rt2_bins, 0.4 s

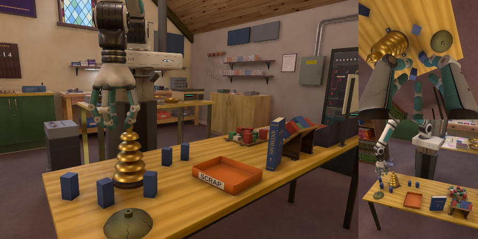R 617 -193 938, 0 1 -100, 36 -93 -1, 47, tips 0 -32 146, 30 -10 146, 18 26 146, -18 26 147, -30 -10 147. Camera 1189 -279 1055, -89 41 -19, 42 91 2

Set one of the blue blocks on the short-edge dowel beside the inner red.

0 137 100 63 127 128 131 179 128 128 128 128 128 128 128 128 128 128 128 128 128 128 128
